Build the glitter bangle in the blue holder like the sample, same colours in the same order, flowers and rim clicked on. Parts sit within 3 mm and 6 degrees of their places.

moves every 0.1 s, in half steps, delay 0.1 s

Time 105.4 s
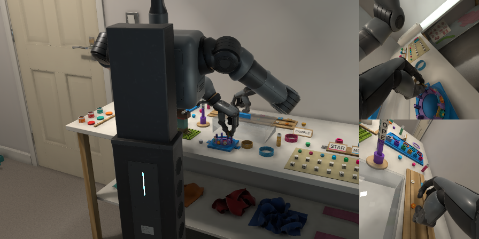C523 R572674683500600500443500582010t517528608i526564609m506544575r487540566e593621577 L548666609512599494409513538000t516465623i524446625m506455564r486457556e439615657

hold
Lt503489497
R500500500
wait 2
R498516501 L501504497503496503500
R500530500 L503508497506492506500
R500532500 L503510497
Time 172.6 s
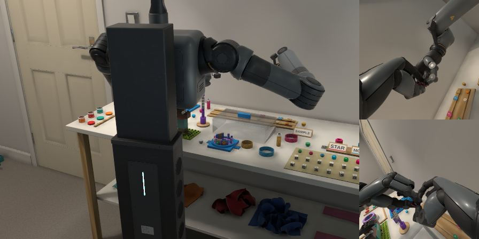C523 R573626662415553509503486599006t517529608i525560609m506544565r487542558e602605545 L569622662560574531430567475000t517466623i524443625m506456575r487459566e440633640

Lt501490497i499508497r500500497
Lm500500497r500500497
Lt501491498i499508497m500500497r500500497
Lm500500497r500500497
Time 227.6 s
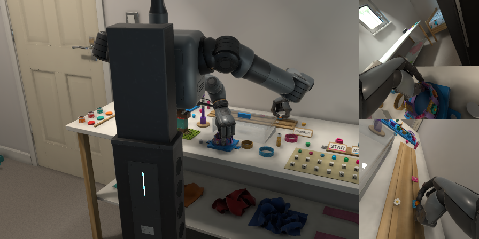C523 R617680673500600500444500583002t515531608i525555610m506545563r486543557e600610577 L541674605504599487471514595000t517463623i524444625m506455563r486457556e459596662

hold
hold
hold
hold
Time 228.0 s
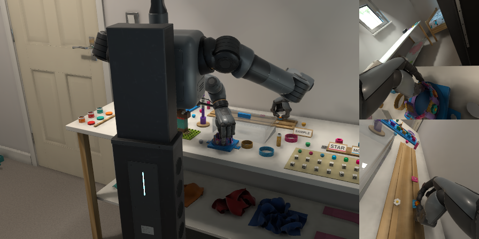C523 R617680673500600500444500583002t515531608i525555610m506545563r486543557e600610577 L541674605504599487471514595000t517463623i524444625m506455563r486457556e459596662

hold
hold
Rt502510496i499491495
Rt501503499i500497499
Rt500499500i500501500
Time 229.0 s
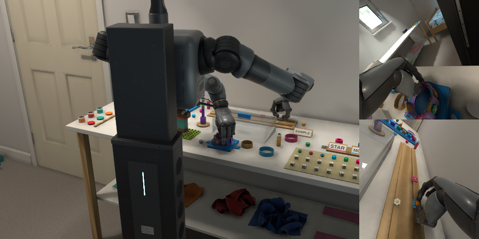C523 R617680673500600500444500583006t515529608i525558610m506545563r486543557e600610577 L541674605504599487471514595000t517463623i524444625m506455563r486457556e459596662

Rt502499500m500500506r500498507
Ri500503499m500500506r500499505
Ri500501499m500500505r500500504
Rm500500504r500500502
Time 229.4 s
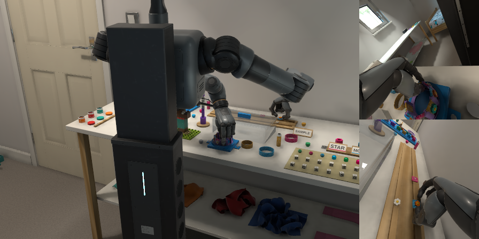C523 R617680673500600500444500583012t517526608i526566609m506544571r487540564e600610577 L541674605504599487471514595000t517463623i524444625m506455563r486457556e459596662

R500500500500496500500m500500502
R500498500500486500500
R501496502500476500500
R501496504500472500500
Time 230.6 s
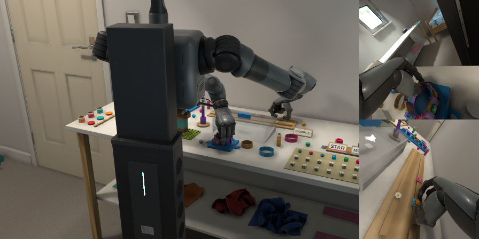C523 R618681674500600500427500568012t517526608i526566609m506544574r487540566e598610585 L541674605504599487471514595000t517463623i524444625m506455563r486457556e459596662

R502500499t500503499i500497500 Lt502493498i499506498
Rt500505499i500495500 Lt501498499i500502499
Rt500505500 Lt500501500i500499500
Ri500495500 Lt500501500i500499500
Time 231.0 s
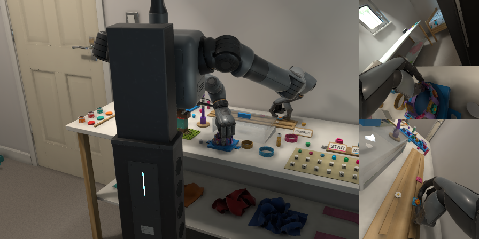C523 R618681674500600500427500568009t517529607i525563609m506544574r487540566e598609586 L541674605504599487471514595000t516464623i524444625m506455563r486457556e459596662

R499500498t500497500i500499500 Lt500501500i500498500
Rt500499499i500498499m500500499r500500499 Lt500502500i500498500
Rt501502498i500497498m500500497r500500497 Lt501506500i501494500m500501502r500501502
Ri500496499 Lt501506500i501494500m500500506r500501505
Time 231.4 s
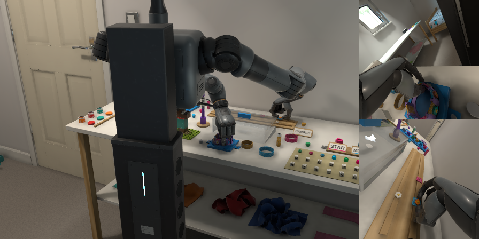C523 R618681673500600500427500568007t517529607i525561609m506544574r487540566e598610585 L541674605504599487471514595001t516466624i525442625m506455563r486457556e459596662

Rm500500497r500500497 Lm500500506r500500506
Rt500503499m500500497r500500497 Lm500500506r500501505
Ri500496498m500500497 Lm500500505r500501505
Rm500500497r500500497 Lm500501505r500501504
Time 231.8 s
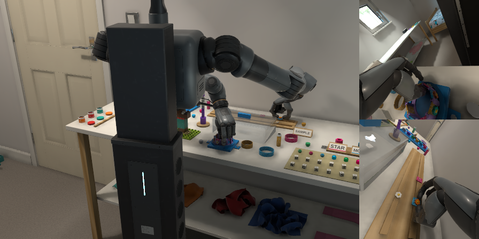C523 R618681674500600500427500568007t518529607i525560609m506544570r487541562e598610585 L541674605504599487471514595009t517472624i525436625m506456570r487458562e459596662

L500494500
R500500500m500500497r500501498 L500474500m500500502r500500502
L499456503499496498500
L502448512498486494500
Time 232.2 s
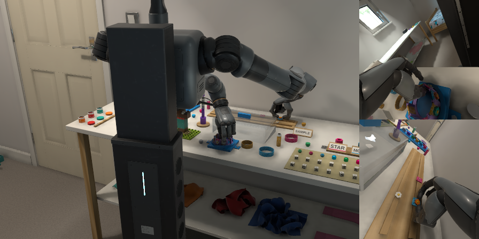C523 R618681674500600500427500568007t517529607i525560609m506544566r487541559e598609585 L541670605504599487470514594009t517472624i525436625m506456575r487459566e457593664

R498494501 L504446520496474489500e461464523
R497474499499502503500 L507450527496470487500
R493452498499506509500 L509454533496468487500
R482442495495512518500 L511456534496466487500
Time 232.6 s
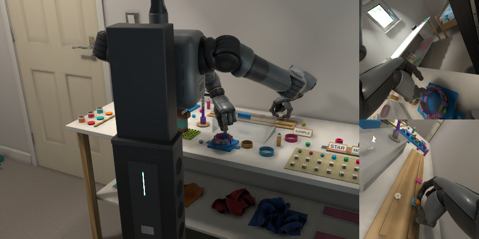C523 R618677674498600499428499569007t517529607i525560609m506544565r487542559e599608583 L543659610515598486454519587009t517472624i525436625m506456575r487459567e448586668

R472442490492516526500e515484476 L511458534496466487500
R465444488490518528500e514486472 L512458536496468487500
R461446490491520530500e510490467 L513458540496466487500
R458448488491522530500 L512460538496466487500
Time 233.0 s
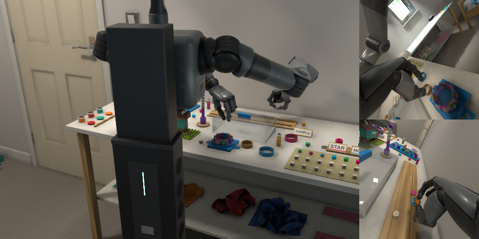C523 R612666672483598496436492577007t517529607i525560609m506544565r487542559e602606579 L546650617526596488438526574009t517472624i525436625m506456575r487459567e441580670

R456450487491522530500 L514458535496468487500
R456450487493520530500 L514460535496468487500
R456452487492520532500 L513460540495466485500
R456454487492520532500 L514462542497466484500
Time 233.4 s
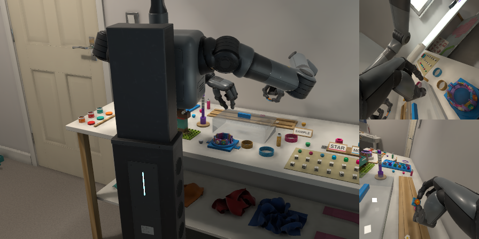C523 R601655670461592495453484587007t517529607i525560609m506544565r487542559e604605571 L549641625538592493425535556009t517472624i525436625m506456575r487459567e431585670

R455454485491520530500 L516462541498466486500
R455454485493520530500 L517462539498466486500
R453454486493520530500 L517462539497466484500
R453454486491520530500e503486459 L518462541495466485500
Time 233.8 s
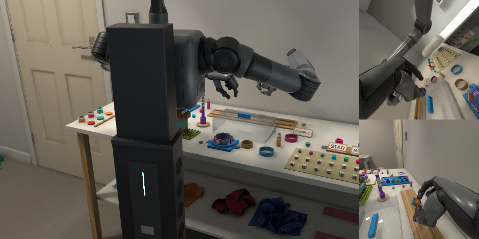C523 R591644667440580498471481594007t517529607i525560609m506544565r487542559e604604562 L552632635548588502418544535009t517472624i525436625m506456575r487459567e423603663

R455456485491520530500 L516464541496466487500
R453454486491520530500 L516464541498466486500
R455456483493518530500 L518464541498468486500
R459460484492518528500 L519464540498466486500
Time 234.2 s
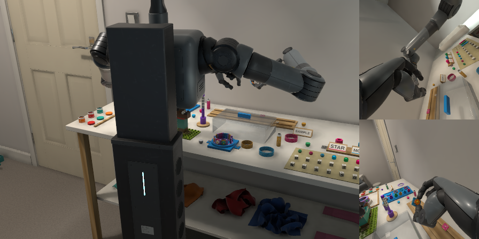C523 R580633664424565504490483598007t517529607i525560609m506544565r487542559e605601552 L556624644555583512417554512009t517472624i525436625m506456575r487459567e424618655

R468468487492514521500 L519466540498466486500
R483482493497508511500 L520468542496466487500
L522472541496468487500
L523480539498470488500
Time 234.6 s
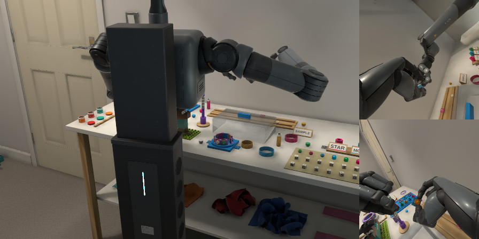C523 R573626662416553510503487599007t517529607i525560609m506544565r487542559e604598545 L560617654558578524422562490009t517472624i525436625m506456575r487459567e431628646

L520488529499476490500
L511494515
hold
hold
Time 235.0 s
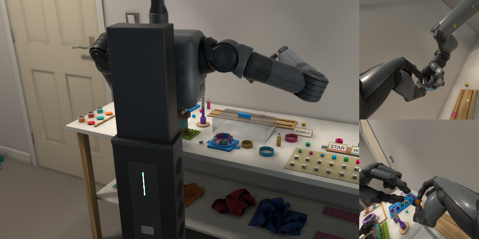C523 R573626662415552510503486599007t517529607i525560609m506544565r487542559e604599545 L564614661559574532429567476009t517472624i525436625m506456575r487459567e438633639

hold
hold
L502504499
L511518501
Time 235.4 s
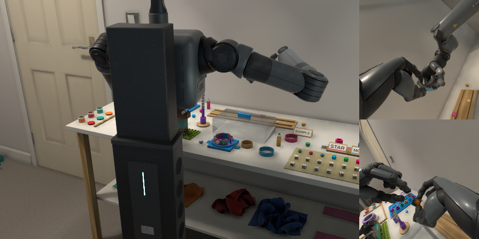C523 R573626662415553510503486599007t517529607i525560609m506544565r487542559e604599545 L564614661559574533429567476009t517472624i525436625m506456575r487459567e438633639

L521530501497502499500
L525534505e508498504
L521530508e503490516
L511518507e500492513
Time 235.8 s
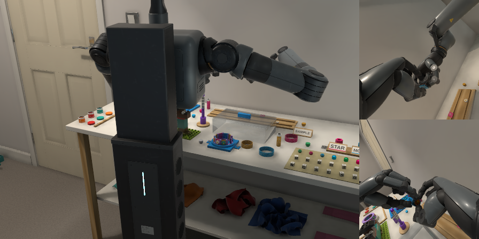C523 R573626662416553510503486599007t517529607i525560609m506544565r487542559e604599545 L568620661560574531430567476009t517472624i525436625m506456575r487459567e440633638

hold
hold
hold
hold
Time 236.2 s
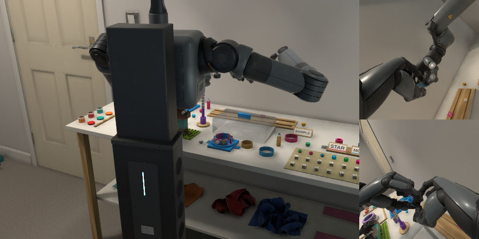C523 R573626662416553510503486599007t517529607i525560609m506544565r487542559e604599545 L569621662560574531430567476009t517472624i525436625m506456575r487459567e440632640

hold
Lt500495500i500505500
hold
L500500500t500495500i500505500
Lt500495500i500505500
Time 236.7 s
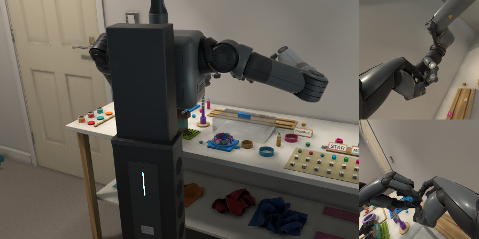C523 R573626662416553510503486599007t517529607i525560609m506544565r487542559e604599545 L569621662560574531430567476003t517468624i525440625m506456575r487459567e440632640

Lt500496500i500505500
Lt500495500i500505500
Lt500498499i500503499
Lt501494498i500506497m500500498r500500498
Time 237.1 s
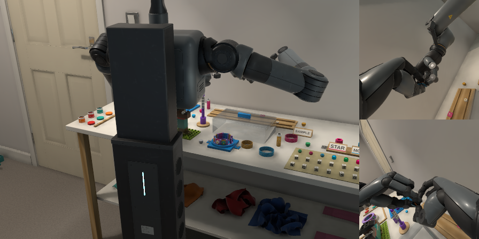C523 R573626662416553510503486599007t517529607i525560609m506544565r487542559e604599545 L569621662560574531430567476000t517465624i524443626m506456575r487459567e440632640

Lt501491497i499510496m500500497r500500497
Lt501490497i499510496m500500497r500500497
Lt501490497i499510496m500500497r500500497
Lt502490497m500500497r500500497
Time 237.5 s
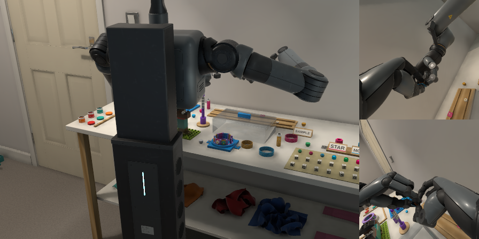C523 R573626662415553510503486599007t517529607i525560609m506544565r487542559e604599545 L569621662560574531430567476000t516464623i524444625m506456572r487459564e440632640

Lm500500497r500500497
Lm500500497r500500497
Lm500500497r500500497
Rt500502499i500498499 Lm500500497
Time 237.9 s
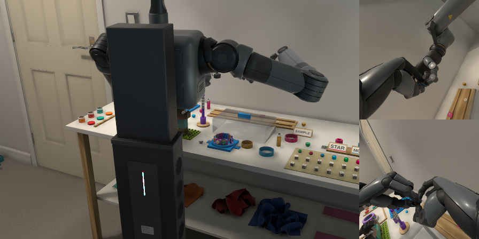C523 R573626662416553510503486599007t517529607i525560609m506544565r487542559e604599545 L569621662560574531430567476000t516464623i524444624m506456568r487459560e440632640

Rt499500500i500499500 Lm500500497r500499498
Rt500499500i500501500 Lm500500497r500499498
Rt500498500i500502500 Lm500499498
Rt500498500i500503500 Lt503489497r500499499
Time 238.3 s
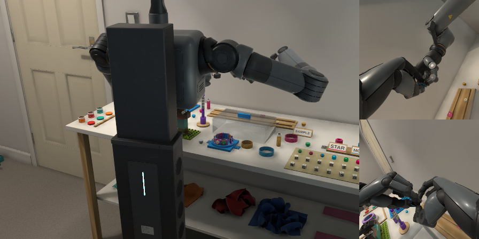C523 R573626662416553510503486599007t517529607i525561609m506544565r487542559e604599545 L569621662560574531430567476000t516464623i524444624m506456564r487458557e440632640

Rt500499500i500503500m500500502r500500501 Lr500499499
Rm500499505r500499504
Rt500501500m500500506r500499505 Lt503490497
R511500501t501501500i500501500m500500506r500499505 L487500494499502503500
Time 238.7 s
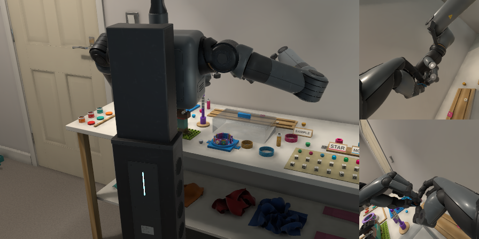C523 R573626662416553510503486599010t517527607i526564609m506543570r487541562e604599545 L569621662560574531430567476000t516464623i524444625m506455564r486457556e440632640

R532498502499498498500m500500504r500500504 L467502483499506504500
R545504502501494489500m500500503e505496515 L458512469499514509500
R547520501503490478500r500500502e507494521 L460526450499524515500
R543534503505486471500e506498523 L469536439498530520500
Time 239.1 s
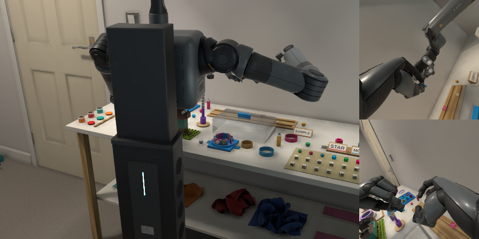C523 R580627662418557508499486599010t517528607i526565609m506544574r487540566e605599547 L563623657558577526425563481000t516464623i524444625m506455564r486457556e434631642

R540542501506484468500e504502526 L474542435497530522500
R538544500506484468500 L477544436497530522500
R536544501505484469500 L478546433499532521500
R534544501505486469500 L478546433498532520500
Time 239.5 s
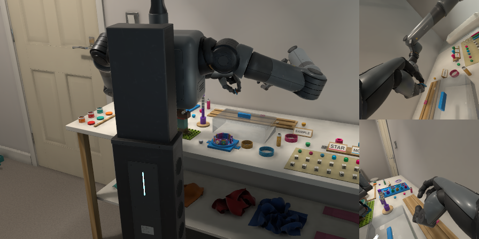C523 R590637662433574501484483597010t518528607i526565609m506544575r487540567e606599552 L557633642550586513413550499000t516464623i524444625m506455564r486457556e427624650

R532546500506486468500 L481546435496530520500
R532548500506484467500 L483548434497530522500
R532546500506484467500 L483550436499530521500
R532548500505486469500 L482550439498530520500
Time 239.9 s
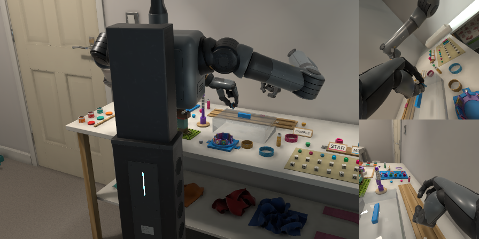C523 R598648662453588498468485594010t518528607i526565609m506544575r487540567e606600557 L552644627537593501409536519000t516464623i524444625m506455564r486457556e427617656

R531548498505486469500 L483550436496532520500
R529550499505486469500 L484554440497530522500e544458526
R527550500506484468500 L487558441497530522500t504490497
R527552500506484468500 L489558455497526518500
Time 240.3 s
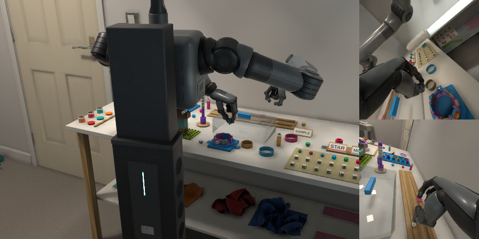C523 R605659662475597497455491589010t518528607i526565609m506544575r487540567e605602559 L548656613522597493411523539000t516464623i524444625m506455564r486457556e434609661

R525554500506486468500e499502504 L494554475499518511500
R518552498505488471500 L498538488500510506500
R510548499503490478500 L499518496
R504536499503494489500
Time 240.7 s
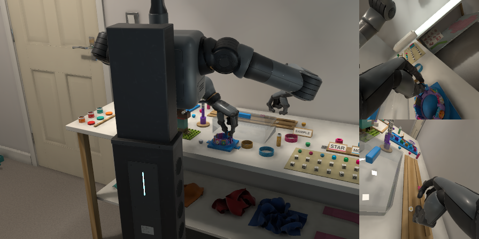C523 R611672661498600499444499583010t518528607i526565609m506544575r487540567e605604561 L547666608513599490415516549000t517464624i524444625m506455564r486457556e442606662

R501516502
R500504500499500498500 L500498500
hold
hold
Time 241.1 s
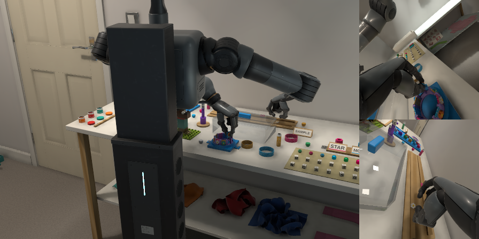C523 R611674661500600500443500582010t518528607i526565609m506544575r487540567e604605561 L547666608513599490415516549000t517464624i524444625m506455564r486457556e442606662

hold
R499514498500504500500 L502502499510500505500t502489497
R499528496500508500500 L504506499518500511500
R499532496500508500500 L504504499516500510500
R501524497
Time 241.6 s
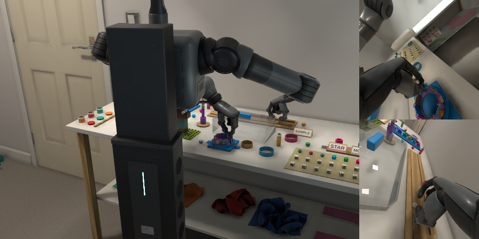C523 R611677661500600500445500584010t518528607i526565609m506544575r487540567e604606561 L547666608509600496414510550000t516464624i524444625m506455564r486457556e445605662

R500514500 L500504500
L498508501
L497508499
L499508498t503489496
